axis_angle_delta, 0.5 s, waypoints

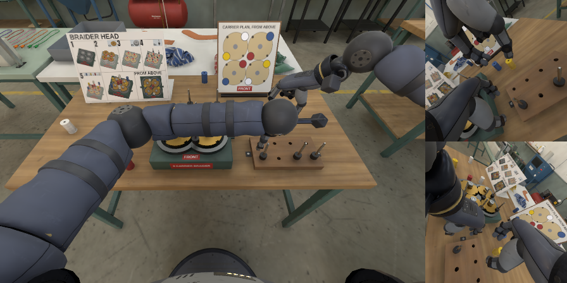R 529 -213 213, 0 -2 -100, 66 75 -1, 44, tips 15 17 124, 24 76 125, 6 76 125, -10 40 66, -22 39 59. L 479 -144 133, -1 0 -100, -100 1 1, 44, tips 15 -17 124, 24 -76 125, 7 -76 125, -10 -40 66, -21 -39 59. Base. Head 0 52. Camera 126 -1 570, 62 0 -78, 0 -100 0

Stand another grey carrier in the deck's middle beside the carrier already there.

right position: -4.3 -8.1 -4.0; rotation: 0.04 0.00 1.00 16.3; thumb: 0.0 0.0 0.0; ring: 0.0 0.0 -0.1; little: 0.0 0.1 -0.2
left position: -0.3 -3.7 -4.7; rotation: -0.14 -0.13 0.98 2.3; gripper: 4.4; thumb: 0.0 0.0 0.0; index: 0.0 0.0 0.0; middle: 0.0 0.0 0.1; ring: 0.0 0.0 0.0; little: 0.0 0.0 0.0
base: 0.0 0.0 0.0
